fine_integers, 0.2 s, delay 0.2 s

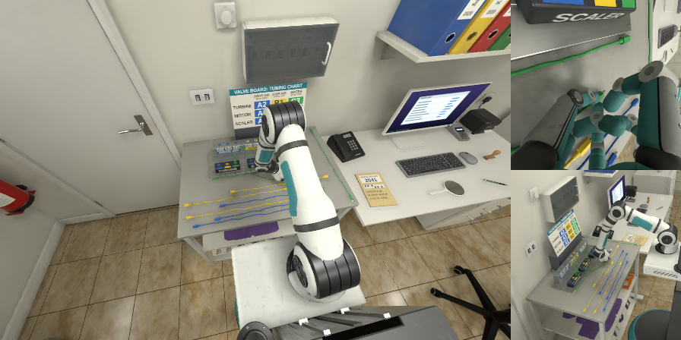R 562 -143 859, 5 -71 -71, -93 -30 22, 14, tips 0 -4 144, 26 -8 108, 16 21 108, -5 14 146, 20 7 93. Base. Camera 15 173 1732, 58 -12 -81, -20 -98 0
56166,-14281,85912,20414,-13543,6251,1436,0,-381,14410,2588,-839,10844,1602,2145,10783,-536,1396,14584,2031,682,9289,0,0,0

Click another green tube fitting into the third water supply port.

56254,-14387,86716,20437,-13667,6421,1427,0,1522,12930,2600,-821,10854,1611,2151,10775,132,-364,13451,1991,650,9372,-9,14,4
